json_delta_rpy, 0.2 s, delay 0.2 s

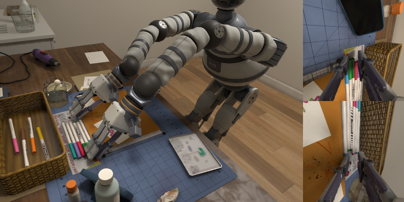R 731 39 31, 83 0 -56, 56 0 83, 21. L 735 236 32, 67 -1 -74, 74 0 67, 21. Camera 844 672 497, -45 -70 -56, -86 51 6

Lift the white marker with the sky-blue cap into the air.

{"right": {"position": {"x": -0.3, "y": 1.2, "z": 0.7}}, "left": {"position": {"x": 0.4, "y": -1.3, "z": 0.0}}}
